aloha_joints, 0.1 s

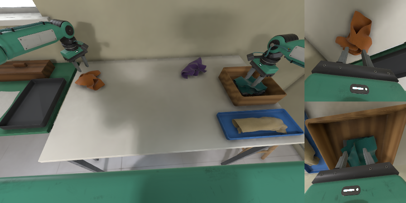R joints 96 67 -106 77 -85 79 -85, 612 -569 85, 0 0 -100, 100 8 0, 50. L joints 96 38 -108 62 101 -79 -104, 746 365 106, 1 0 -100, -82 58 -1, 42. Torso joints 570. Head -3 53. Camera 130 -5 572, 60 -3 -80, -5 -100 0
[1.682, 0.670, -1.893, 1.083, 1.768, -1.379, -1.807, 0.38, 1.669, 1.166, -1.855, 1.345, -1.486, 1.387, -1.481, 0.45, 0.570, -0.050, 0.923]

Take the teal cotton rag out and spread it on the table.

[1.682, 0.670, -1.893, 1.083, 1.768, -1.379, -1.807, 0.38, 1.667, 1.167, -1.855, 1.344, -1.486, 1.387, -1.487, 0.45, 0.570, -0.049, 0.923]
